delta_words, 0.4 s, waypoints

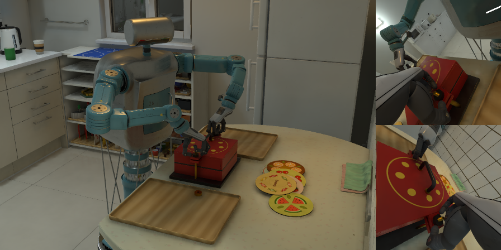R 28 739 1605, -1 100 -7, 98 2 20, 20, tips 17 23 107, 16 73 107, 6 43 70. L 128 740 1837, 0 100 0, 69 0 73, 22, tips 16 -22 107, 16 -74 107, 6 -44 69. Base. Camera 1614, 0 35 94, 100 1 0

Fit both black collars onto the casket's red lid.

R up 4 open 1t500499500i499501500m500501505 L up 4 close 1t500500500i500502500m500501505 B500500500
